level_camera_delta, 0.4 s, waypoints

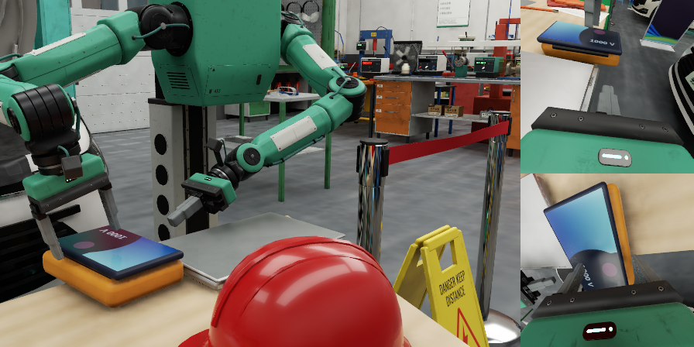R -276 282 805, 19 97 18, -71 26 -65, 90. L -167 316 1008, -64 43 -64, -71 0 70, 0. Camera 1109, 0 22 98, 100 0 0

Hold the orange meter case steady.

R515505515500503500500 L500500499500499500501
